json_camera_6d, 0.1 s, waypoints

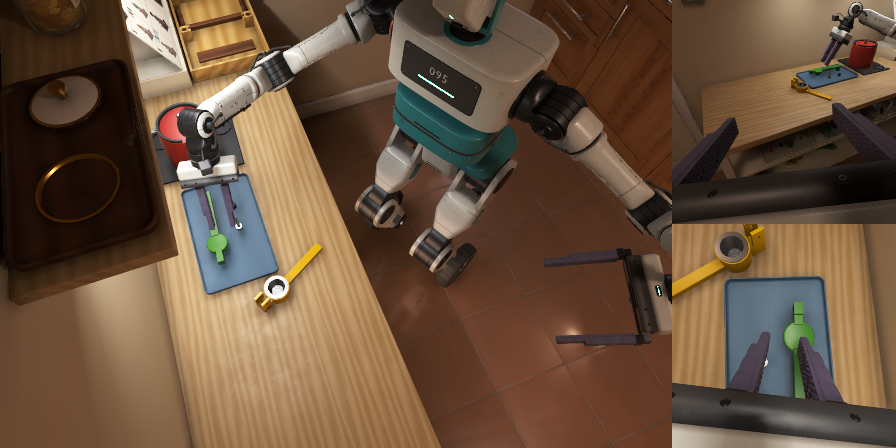R -280 -4 1142, 7 81 58, -99 14 -7, 38. L 398 136 837, -93 12 34, 2 -93 37, 128. Base. Camera 1875, 0 -48 -88
{"right": {"position": [-0.280, -0.004, 1.142], "rotation": [0.142, 0.567, -0.811, -0.987, 0.140, -0.075], "gripper": 0.038}, "left": {"position": [0.398, 0.136, 0.837], "rotation": [-0.355, -0.352, -0.866, 0.015, -0.929, 0.371], "gripper": 0.128}, "base": [0.000, 0.000, 0.000]}

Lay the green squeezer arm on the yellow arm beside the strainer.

{"right": {"position": [-0.299, -0.018, 1.155], "rotation": [0.210, 0.567, -0.797, -0.972, 0.206, -0.109], "gripper": 0.038}, "left": {"position": [0.397, 0.136, 0.837], "rotation": [-0.356, -0.351, -0.866, 0.015, -0.929, 0.371], "gripper": 0.128}, "base": [0.000, 0.000, -0.001]}
